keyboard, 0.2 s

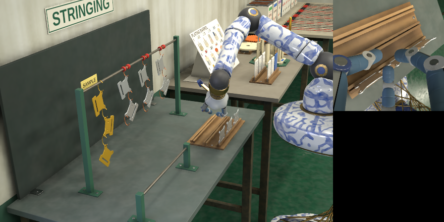R 171 721 1743, 0 74 67, 97 -15 16, 21, tips 0 -19 146, 16 9 146, -16 9 147. Base. Camera 855, -1 38 92, 100 4 0

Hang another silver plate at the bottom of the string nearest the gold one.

> d11 f6 s19 k4 e14 j4
